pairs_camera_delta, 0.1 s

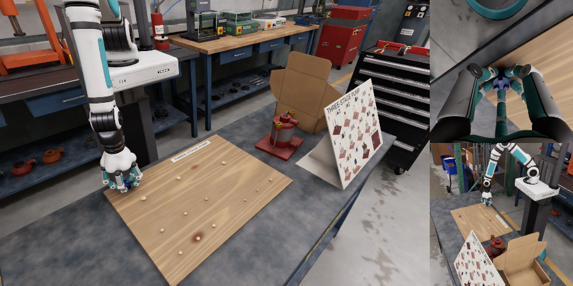R -306 138 792, -1 81 58, 74 40 -55, 32, tips 0 -23 147, 22 -7 147, 15 21 146, -13 19 148, -23 -7 147. Base. Camera 609, 1 -81 -59

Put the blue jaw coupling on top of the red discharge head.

position x=+0 y=+0 z=+0 grip=-17 thumb thumb_x=+0 thumb_y=-1 thumb_z=+0 index index_x=-6 index_y=+2 index_z=+0 middle middle_x=-3 middle_y=-4 middle_z=+0 ring ring_x=+1 ring_y=-1 ring_z=-1 little little_x=+5 little_y=+2 little_z=+0 | base forward=+0 left=+0 turn_left=+0.0
